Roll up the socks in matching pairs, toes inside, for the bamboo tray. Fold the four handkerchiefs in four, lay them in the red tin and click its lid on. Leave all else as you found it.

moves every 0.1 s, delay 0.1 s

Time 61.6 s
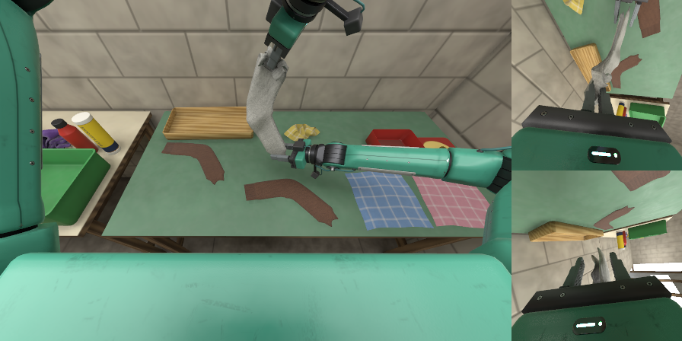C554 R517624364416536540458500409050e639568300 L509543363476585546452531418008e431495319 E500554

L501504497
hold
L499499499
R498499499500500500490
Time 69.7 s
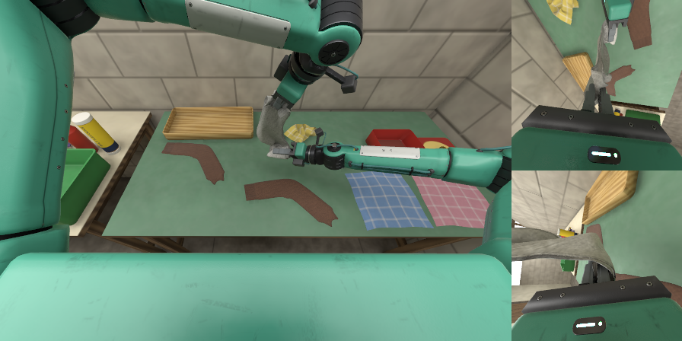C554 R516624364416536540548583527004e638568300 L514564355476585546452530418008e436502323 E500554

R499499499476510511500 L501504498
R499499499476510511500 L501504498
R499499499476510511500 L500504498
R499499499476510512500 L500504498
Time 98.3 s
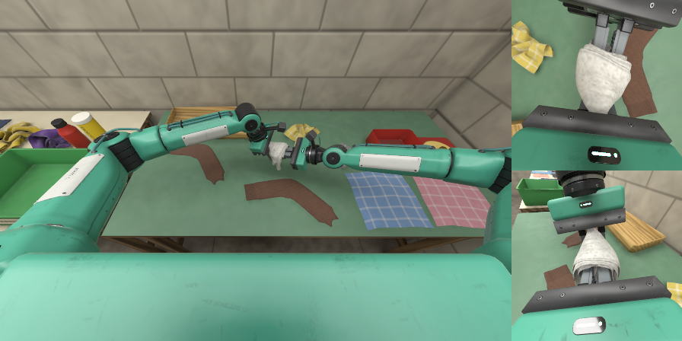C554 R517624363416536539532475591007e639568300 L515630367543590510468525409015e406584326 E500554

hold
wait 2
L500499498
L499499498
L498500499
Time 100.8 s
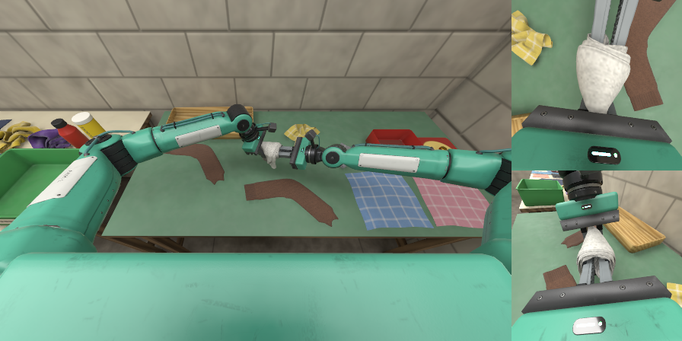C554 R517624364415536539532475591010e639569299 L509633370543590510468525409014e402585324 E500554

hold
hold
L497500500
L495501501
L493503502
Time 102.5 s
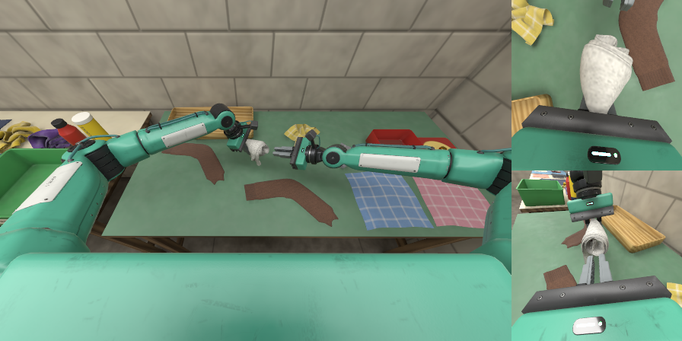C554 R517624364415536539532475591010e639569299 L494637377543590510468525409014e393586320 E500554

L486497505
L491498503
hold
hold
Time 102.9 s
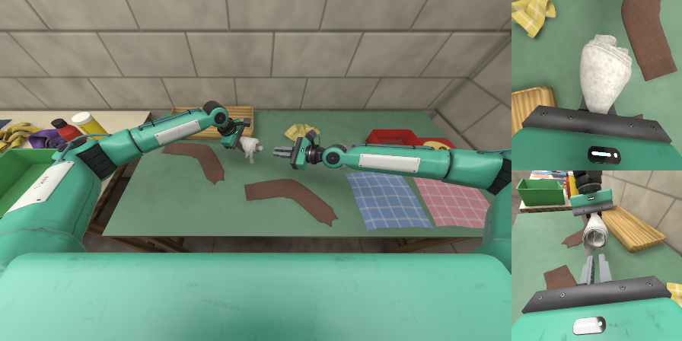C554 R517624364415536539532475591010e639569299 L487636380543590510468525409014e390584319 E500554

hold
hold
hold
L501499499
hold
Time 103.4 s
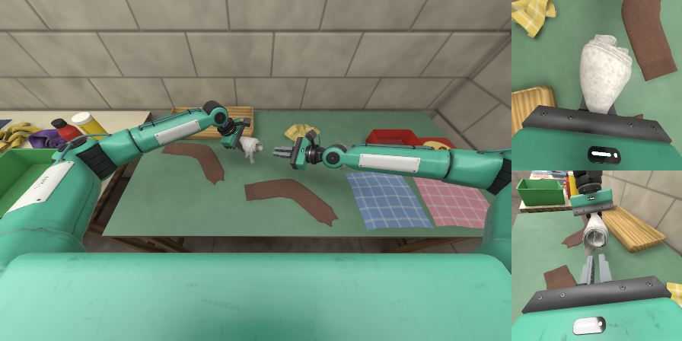C554 R517624364415536539532475591010e639569299 L487636380543590510468525409014e390584319 E500554

hold
hold
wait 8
L493496503501499501500
L486494508503497503500
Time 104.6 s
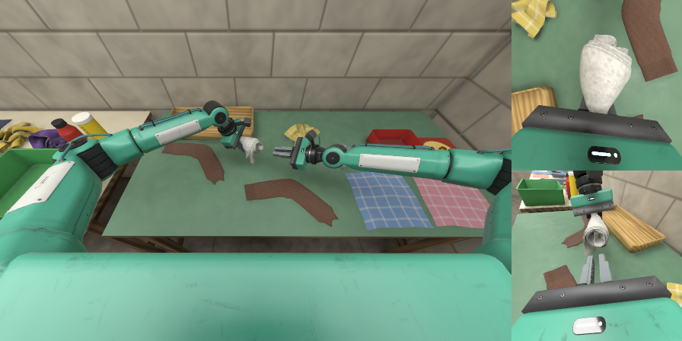C554 R517624364415536539532475591010e639569299 L487636380543590510468525409014e390584319 E500554

L480491512504496504500
L477491514505495505500
L473489517506494506500
L470487519507493507500
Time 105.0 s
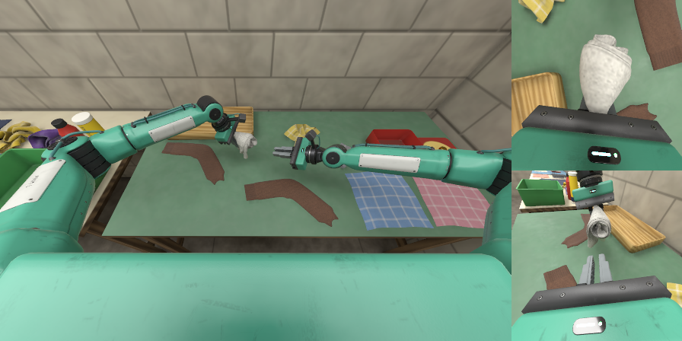C554 R517624364415536539532475591010e639569299 L479633386536592518472529408014e387581318 E500554

L467486521507493507500e491486499
L466487521507493507500e491485499
L465487522507493507500
L465488523507492507500
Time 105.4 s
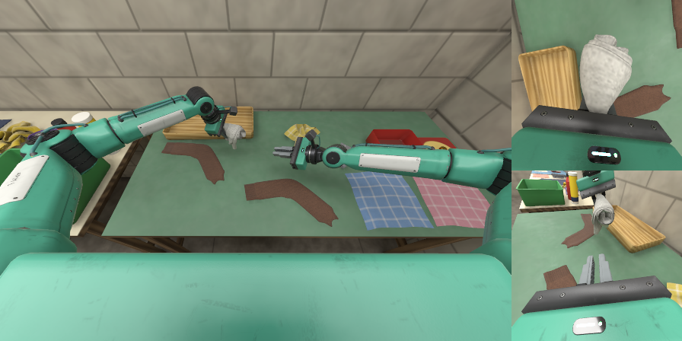C554 R517624364415536539532475591010e639569299 L465627395524592530478535409014e383575317 E500554

L465489524507493507500
L466490523506494507500
L467492523506494506500
L469495522505495504500e498494500
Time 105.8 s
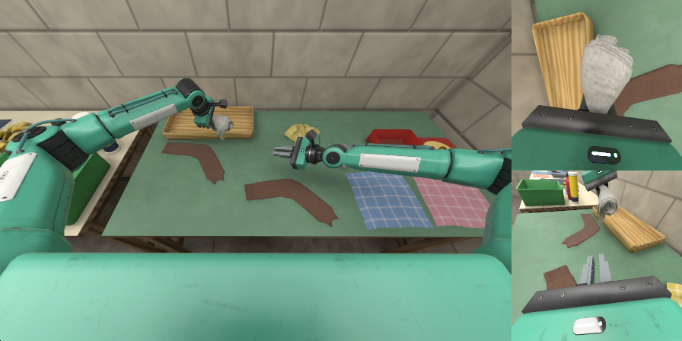C554 R517624364415536539532475591010e639569299 L450623405512591539483541410014e380572316 E500554

L470498523504496502500
L470499524504496500500
L470501526504496500500
L468501528504496500500
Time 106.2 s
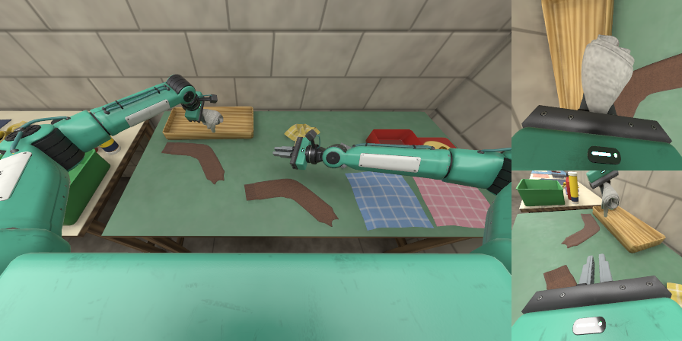C554 R517624364415536539532475591010e639569299 L437623415507589545487546412014e379570316 E500554

L467503530504496500500
L467504531504496499500e510502507
L467505531504496499500e512502508
L469505530504497500500e515503509
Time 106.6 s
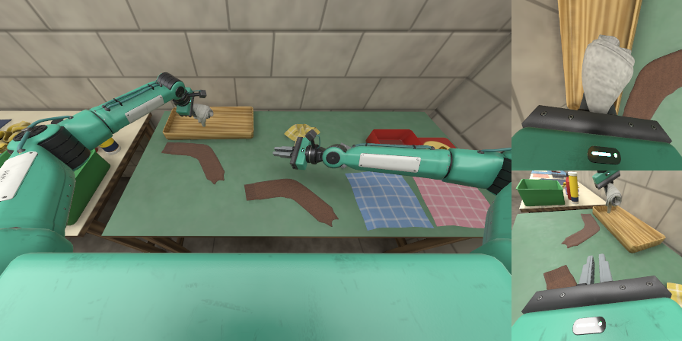C554 R517624364415536539532475591010e639569299 L423625429505587549492550414014e381571317 E500554

L472506527503497500500e518503511
L474507525503497500500
L478507522
L481508518502498500500
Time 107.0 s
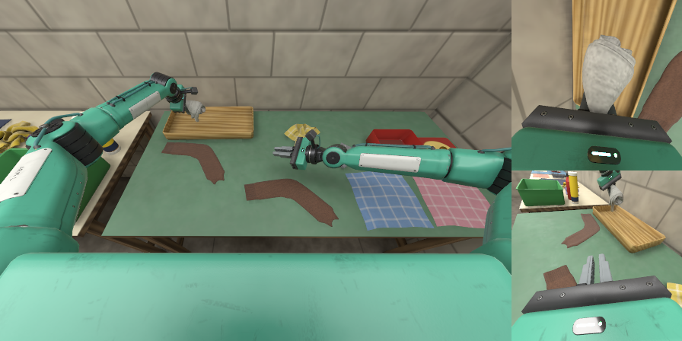C554 R517624364415536539532475591010e639569299 L411628440503585553496553415014e387572320 E500554

L487508512502498500500
L492509506
L496511502
L500514499
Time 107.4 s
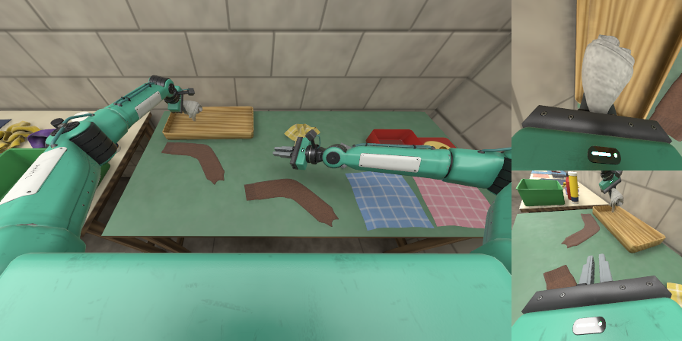C554 R517624363415536539532475591010e639569299 L406632446502584554497554416014e393574323 E500554

L501517498
L500519498
L500518497
L500515497
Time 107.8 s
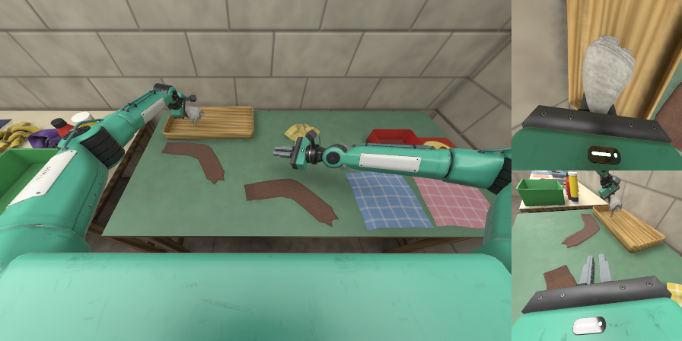C554 R517624364415536539532475591010e639569299 L406640446502584554497554416014e396578324 E500554

L500513496
L500511495
L500509495
L500508494
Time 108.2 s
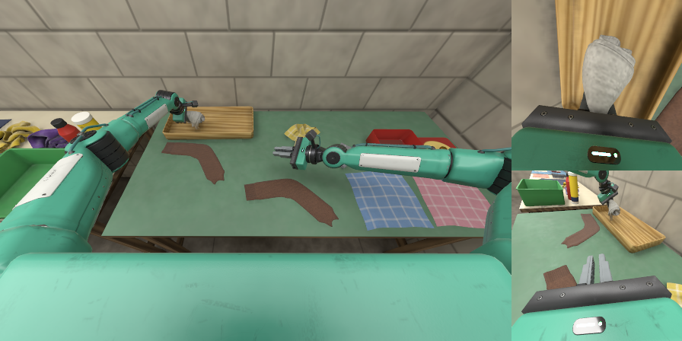C554 R517624364415536539532475591010e639569299 L406646445501584554497554416014e397581323 E500554

L500508493
L500507493
L500504494
L500502496
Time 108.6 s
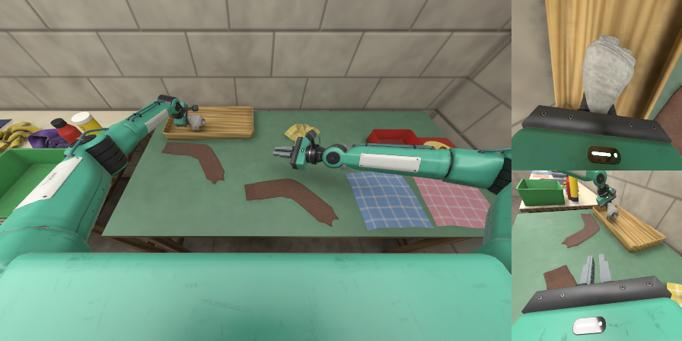C554 R517624364415536539532475591010e639569299 L406650443501584554497554416014e396583322 E500554

L500501497
hold
hold
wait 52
L501500499
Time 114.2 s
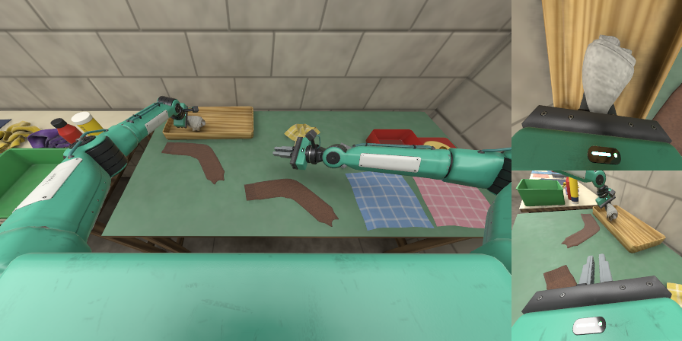C554 R517624364415536539532475591010e639569299 L406651442501584554497554416014e395584322 E500554

L501502499
L500504499
L500505500
L500504500
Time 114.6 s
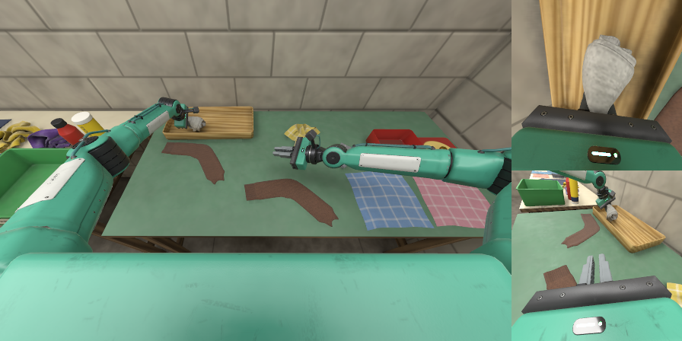C554 R517624364415536539532475591010e639569299 L406653442502584554497554416014e396584322 E500554

L500502499
hold
L500499498
hold
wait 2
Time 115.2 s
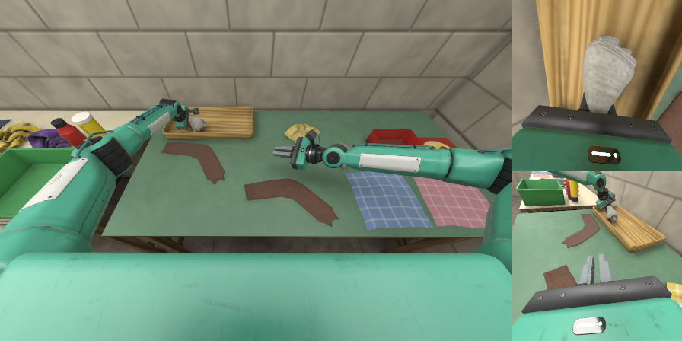C554 R517624364415536539532475591010e639569299 L406654443501584554497554416014e398585322 E500554

hold
hold
L501498498
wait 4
L500498498501499499504
hold
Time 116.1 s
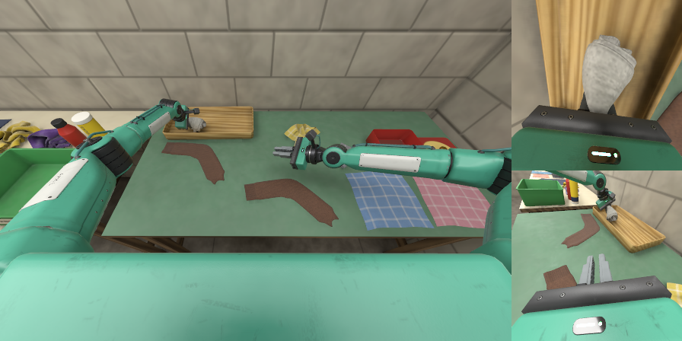C554 R517624364415536539532475591010e639569299 L406654443502584554497554416014e398585322 E500554

L500499498500500500510
hold
L500498498500500500497
hold
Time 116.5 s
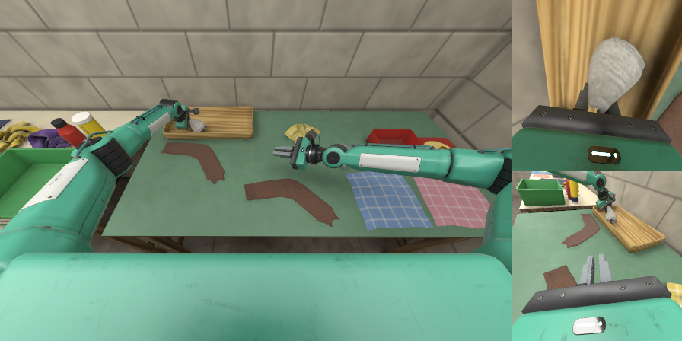C554 R517624364415536539532475591010e639569299 L406654443502584554497554416024e398585322 E500554

hold
hold
L500499499500500500510
hold
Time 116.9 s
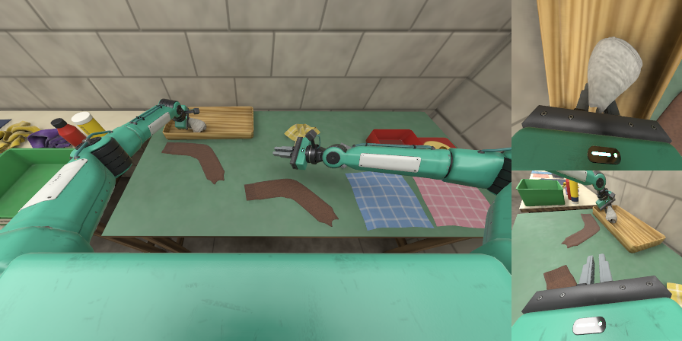C554 R517624364415536539532475591010e639569299 L406654443502584554498554416022e398585322 E500554

hold
hold
L500498498500500500508
hold
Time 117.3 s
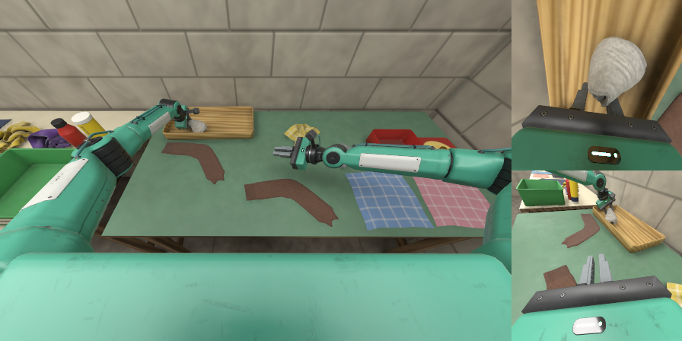C554 R517624364415536539532475591010e639569299 L406654443502584554498554416040e398585322 E500554

hold
hold
L501498498500500500507
L500498498
hold
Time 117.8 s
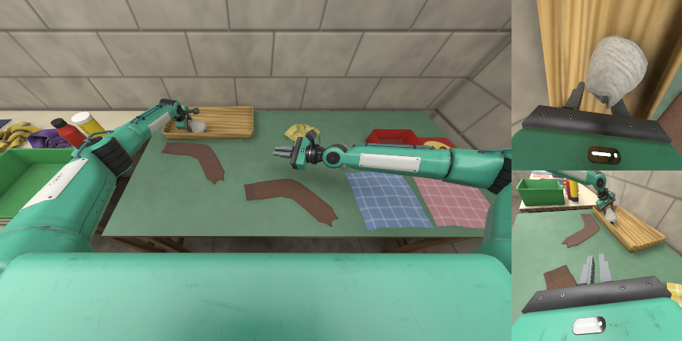C554 R517624364415536539532475591010e639569299 L406654443502584554498554416047e398585322 E500554

hold
L500499498501500500508
L499499498
L498498498500500500507
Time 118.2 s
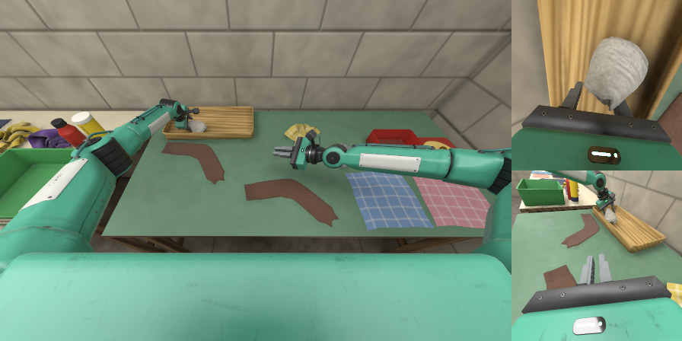C554 R517624364415536539532475591010e639569299 L406654443502584555498555416055e398585322 E500554

L497497498
L496497498
L495498498
L493498498
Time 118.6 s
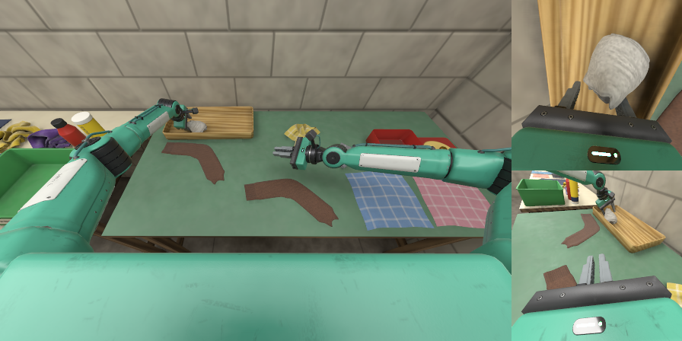C554 R517624364415536539532475591010e639569299 L404654443502584554498554416062e397585322 E500554

L491498498
L488497498500500500503
L488497498e503496503
L489497498
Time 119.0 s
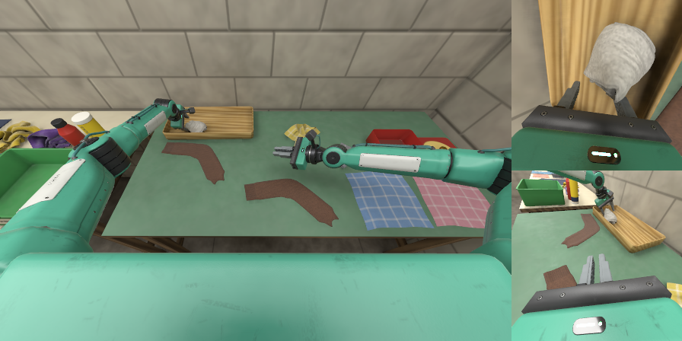C554 R517624364415536539532475591010e639569299 L400653443502584554498554416065e397585322 E500554

L491496498
L494494497
L496489495
L498482491
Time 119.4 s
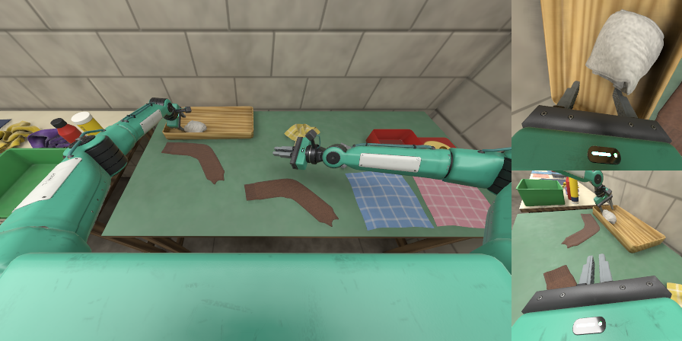C554 R517624363415536539532475591010e639569299 L397652442502584554498554416065e395583322 E500554

L497474487
L498469485
L498467485
L499471486
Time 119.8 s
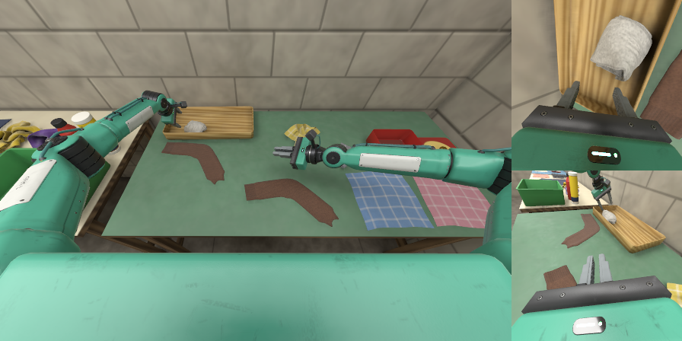C554 R517623364415536539532475591010e639569299 L396641437501584554497554416065e385579317 E500554

L499477489
L499484492e493491498
L500492496
hold
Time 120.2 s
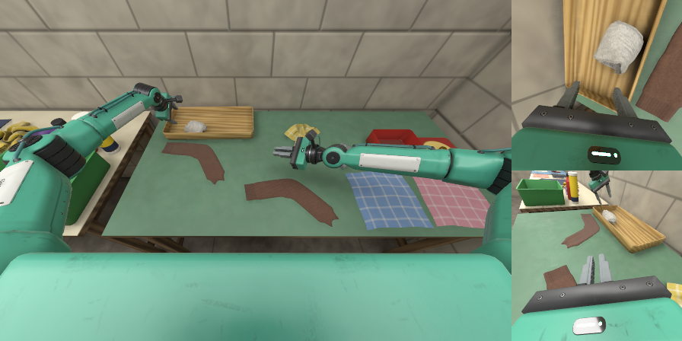C554 R517624364415536539532475591010e639569299 L395633434502584554498554416065e377575313 E500554

hold
hold
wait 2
R498500498
R494502499500498498500
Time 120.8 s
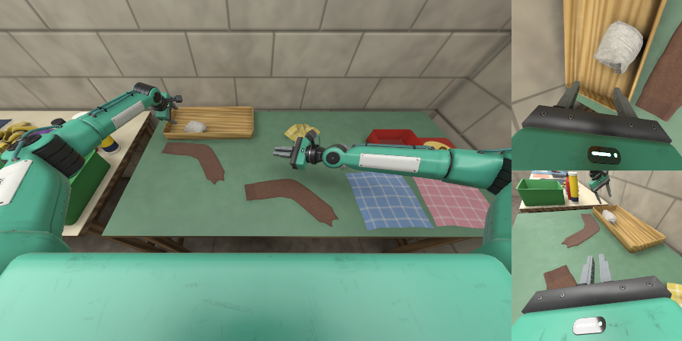C554 R517624364415536539532475591010e639569299 L396633434502584554498554416065e377575313 E500554

R488504500501495496500
R482506500501493494500
R477510499501491492500
R472512500501489490500e476511522
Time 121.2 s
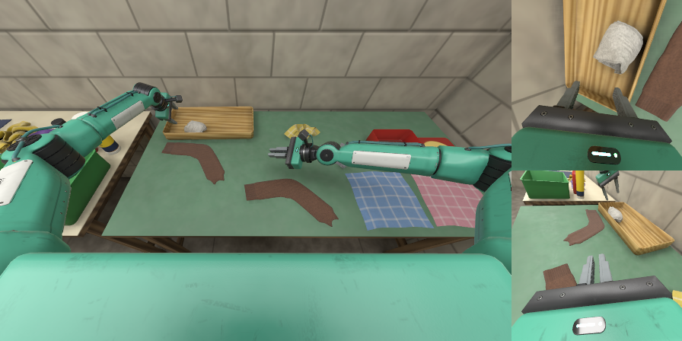C554 R511626364415541533523473593010e636570303 L396633434502584554497554416065e377575313 E500554

R468516501501488488500e471516524
R466517502501487487500e466515526
R464518502501487485500e460514528
R464518503502487483500e456515527
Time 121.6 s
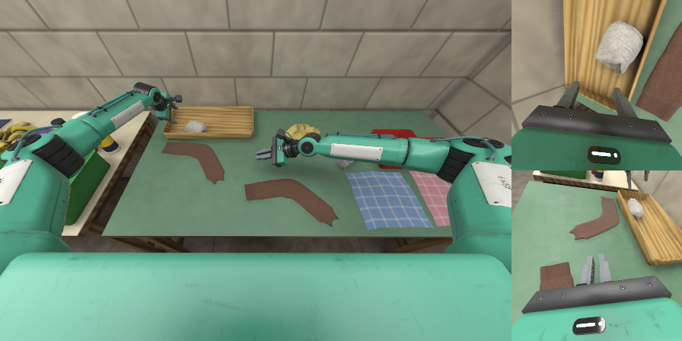C554 R498633365419555518500469595010e624575313 L396633434502584554498554416065e377575313 E500554

R463518504502487481500e450516527
R463516505502489480500e447516524
R463514504502490480500e442516522
R466511504502492480500e441515518
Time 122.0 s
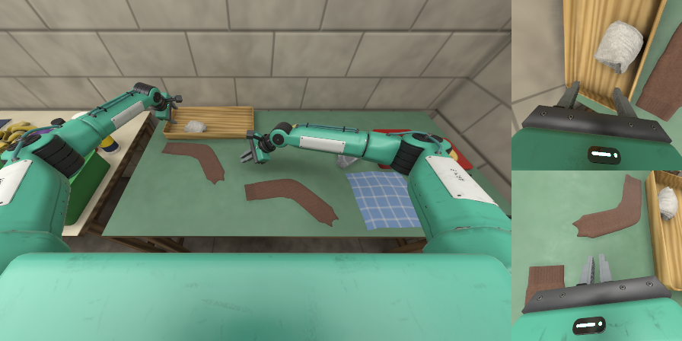C554 R482641367435575507475470592010e605581323 L396633434502584554498554416065e377575313 E500554

R468508503502493480500e439514515 L501498498
R470506501501495480500e439515510
R472502498501497480500e441512506
R475499495500498481500e442509503
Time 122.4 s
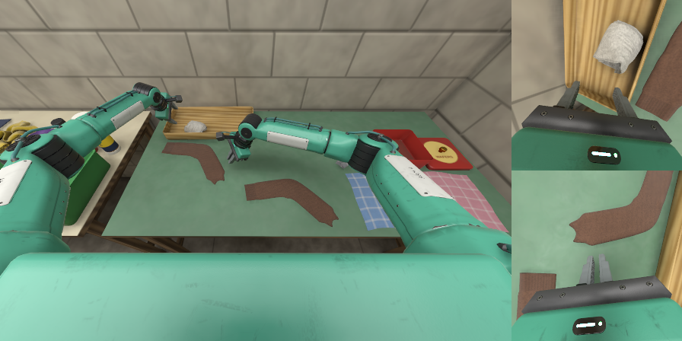C554 R468645368458591503458478588010e580587329 L396633433502584554498554416065e377575313 E500554

R478497493500499482500e445507500
R481495491500500484500e449506498
R484494490499500486500e455505496
R487493490499500487500e460504494
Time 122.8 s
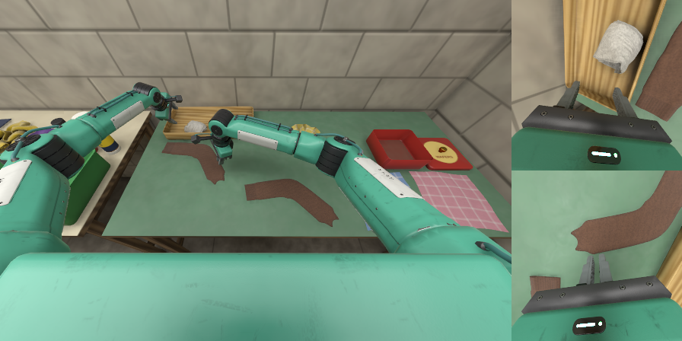C554 R459644365482598502453490588010e558590329 L396633433502584554498554416065e377574313 E500554

R490494489499501489500e465503494
R493494490499501491500e473501494
R495494492500501494500e479500496
R497496494500500496500e486500497
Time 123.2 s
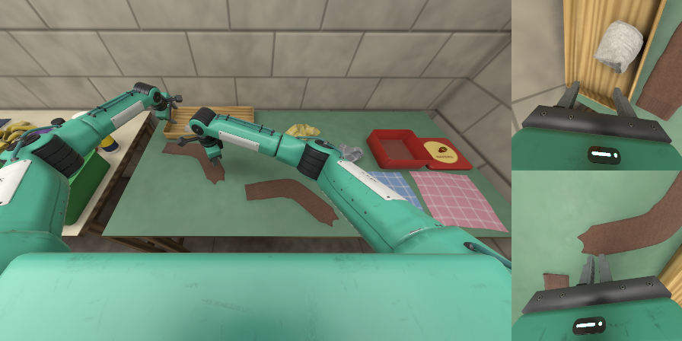C554 R455641361497600500453499588010e544592327 L396633434502584554498554416065e378575313 E500554

hold
hold
R501498499500500500500
hold
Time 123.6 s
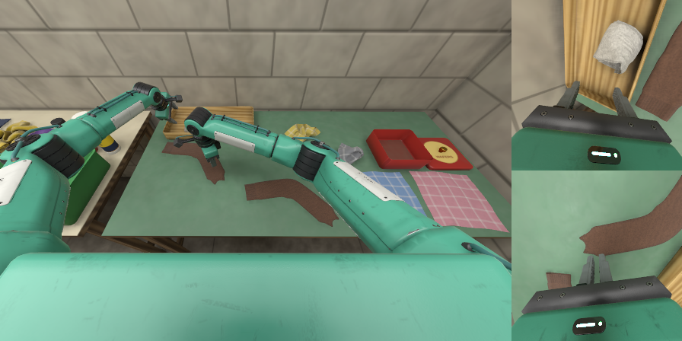C554 R454641360500600500453500588010e541592326 L396633434502584554498554416065e378574313 E500554

R501499499
hold
hold
R503500500
R504500500
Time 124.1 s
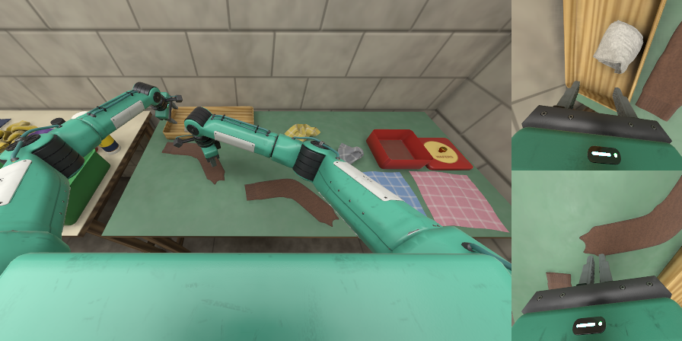C554 R454641360500600500453500588010e541592326 L396633434502584554498554416065e377574313 E500554

hold
hold
hold
R500499499500500500503 L501499497499503501500
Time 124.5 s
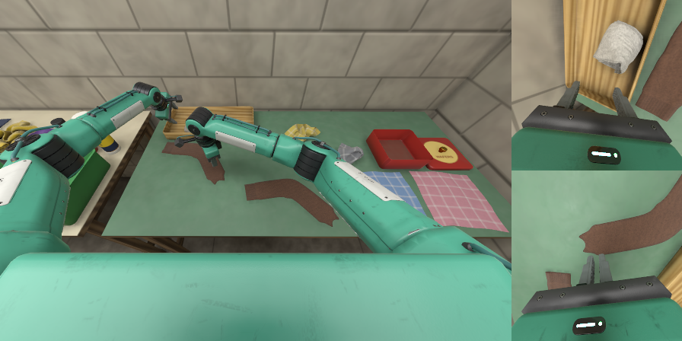C554 R455641361500600500453500588010e542592326 L396633434502584554498554416065e377574313 E500554

R500499499500500500507 L500499495498506502500
L500499493497508502500
R501500499500500500503 L499499492497509502497
R501501499 L499499490496511502500
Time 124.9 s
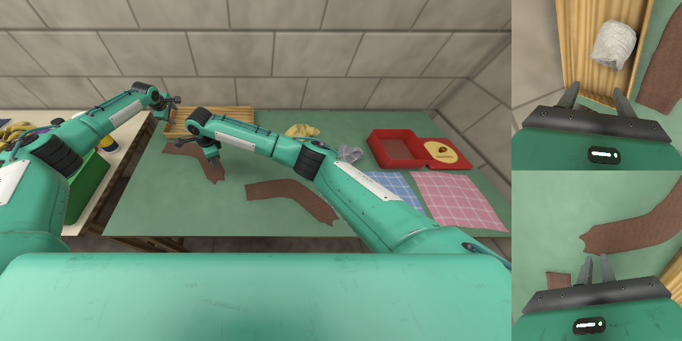C554 R455641361500600500453500588020e542592326 L396633432505586551489551415064e377574312 E500554

R501501499500500500503 L499500489495512503500
L499500489494513503500
R501500499500500500504 L499500489494514503500
R501501499 L499499488494515503500
